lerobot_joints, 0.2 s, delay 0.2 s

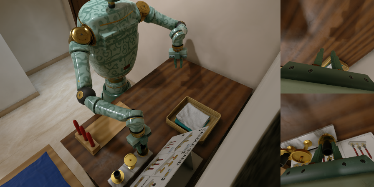R joints 56 34 -37 67 77 -104 53, 615 -353 82, 21 -1 -98, 11 99 1, 29. L joints 60 46 -55 124 109 -132 50, 438 206 179, 19 1 -98, 87 46 18, 24. Torso joints 312. Base. Camera 897 -651 897, -48 50 -72, 74 67 -2
{"right_j1.pos": 56.1, "right_j2.pos": 33.7, "right_j3.pos": -36.9, "right_j4.pos": 67.0, "right_j5.pos": 77.3, "right_j6.pos": -103.5, "right_j7.pos": 52.7, "right_grip.pos": 26, "left_j1.pos": 60.2, "left_j2.pos": 45.8, "left_j3.pos": -55.0, "left_j4.pos": 124.4, "left_j5.pos": 108.7, "left_j6.pos": -131.6, "left_j7.pos": 50.0, "left_grip.pos": 22, "t1.pos": 312.5, "forward.pos": 0.0, "left.pos": 0.0, "turn_left.pos": 0.0}

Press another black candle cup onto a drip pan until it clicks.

{"right_j1.pos": 56.0, "right_j2.pos": 33.5, "right_j3.pos": -37.0, "right_j4.pos": 66.6, "right_j5.pos": 76.9, "right_j6.pos": -102.9, "right_j7.pos": 52.2, "right_grip.pos": 0, "left_j1.pos": 60.2, "left_j2.pos": 45.8, "left_j3.pos": -55.0, "left_j4.pos": 124.4, "left_j5.pos": 108.7, "left_j6.pos": -131.7, "left_j7.pos": 50.0, "left_grip.pos": 22, "t1.pos": 312.4, "forward.pos": 0.1, "left.pos": 0.0, "turn_left.pos": 0.0}
